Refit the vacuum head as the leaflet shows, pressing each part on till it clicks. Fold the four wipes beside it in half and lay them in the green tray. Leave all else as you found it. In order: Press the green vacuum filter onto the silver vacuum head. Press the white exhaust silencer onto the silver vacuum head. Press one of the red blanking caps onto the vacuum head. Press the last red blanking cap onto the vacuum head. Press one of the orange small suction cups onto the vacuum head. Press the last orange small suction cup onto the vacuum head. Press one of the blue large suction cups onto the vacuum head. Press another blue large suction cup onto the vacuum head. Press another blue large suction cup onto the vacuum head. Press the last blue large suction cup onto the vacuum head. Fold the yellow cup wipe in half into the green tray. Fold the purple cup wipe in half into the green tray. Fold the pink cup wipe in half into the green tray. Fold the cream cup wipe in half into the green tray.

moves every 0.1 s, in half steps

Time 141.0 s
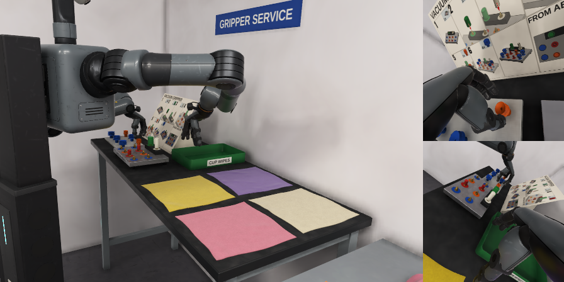C513 R486575569500600500448500585096t517487622i529606623m506607625r482607621e510502467 L410593665500600500460500408042t517482624i526424625m506424625r487460567e334566585

L499518498
L499526498
L500530500
L500530500
L500524500
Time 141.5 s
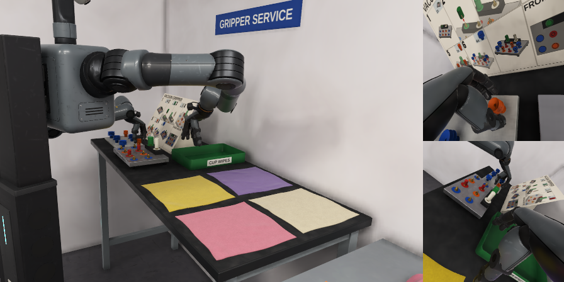C513 R486575569500600500448500585096t517487622i529606623m506607625r482607621e510502467 L410600665500600500460500408042t517482624i526424625m506424625r487460567e334568583

L499514498
L500506500
hold
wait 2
Lt500492500i499506500m500506500
Lt500487500i499512500m500511500
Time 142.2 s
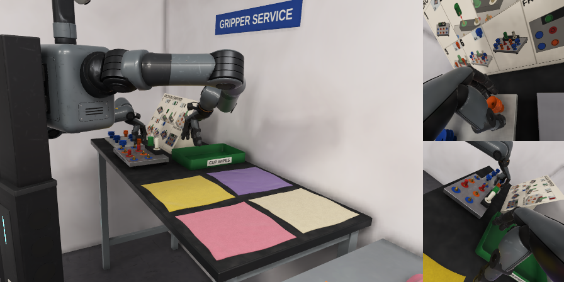C513 R486575569500600500448500585096t517487622i529606623m506607625r482607621e510502467 L410601665500600500460500408040t517481624i526425625m506425625r487460567e334568583

Lt500487500i499513500m500512500
Li499509500m500509500
Lt501491497i500505498m500504498r500500499
Lt502478492i499510496m500508495r500500497
Lt504466485i499515494m500513493
